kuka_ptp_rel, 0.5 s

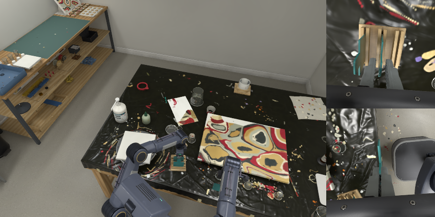R joints 3 -3 -1 97 -20 85 -92, 355 -329 267, 0 0 -100, -100 1 0, 2. L joints -27 55 4 63 -22 74 -37, 544 -36 115, 0 0 -100, 97 26 0, 16. Torso joints 410. Base. Camera -228 -173 1441, 64 21 -74, 30 -95 -1

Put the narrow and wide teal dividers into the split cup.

R: GRIP(0.0)
L: PTP_REL {A1 -0.29, A2 -0.75, A3 0.13, A4 -0.70, A5 0.16, A6 1.47, A7 -0.16}
L: GRIP(0.0)
